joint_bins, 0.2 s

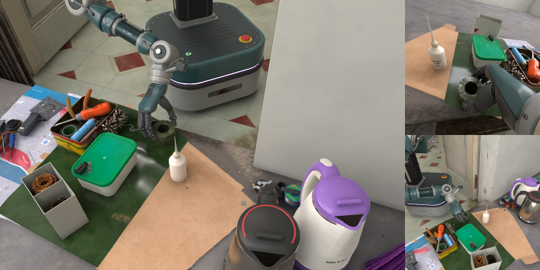R joints -25 42 -19 118 -19 -70 124, 363 -292 41, 41 15 -90, 34 -94 0, 64, tips 15 8 125, 21 88 126, 4 88 125, -12 83 122, -27 83 111. Torso joints 164. Camera 1061 -455 785, -62 26 -74, 40 92 -1

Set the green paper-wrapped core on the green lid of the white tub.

126 131 132 137 133 122 125 132 128 128 128 128 128 128 128 128 128 128 128 128 128 128 128 128
